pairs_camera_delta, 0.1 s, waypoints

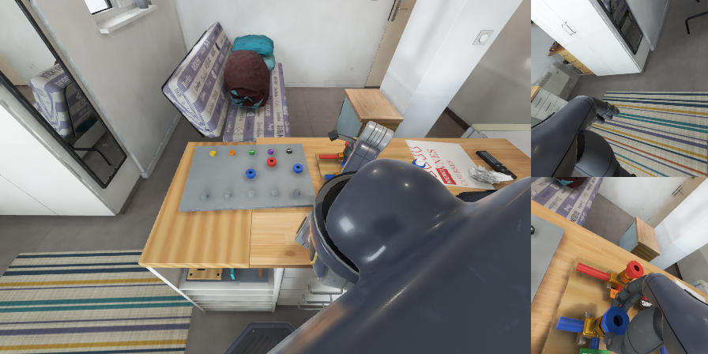R 309 -52 765, 0 66 75, 31 -71 63, 32, tips 15 22 124, 24 68 126, 7 70 125, -10 43 56, -22 42 51. L -509 350 336, 0 67 74, 71 53 -47, 96, tips 15 12 123, 21 -106 124, 4 -106 125, -13 -107 122, -28 -104 102. Base. Head -45 48. Camera 1550, 0 -67 -74

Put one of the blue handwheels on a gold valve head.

R: rotation rx=-0.5 ry=-0.4 rz=-0.4 grip=-15 thumb thumb_x=+1 thumb_y=+8 thumb_z=-2 index index_x=-1 index_y=-5 index_z=-1 middle middle_x=+0 middle_y=-4 middle_z=-1 ring ring_x=+0 ring_y=+0 ring_z=+0 little little_x=+0 little_y=+0 little_z=+0 | L: position x=+0 y=+0 z=+0 | base forward=+0 left=+0 turn_left=+0.1 | head pan=+0.7 tilt=-0.2
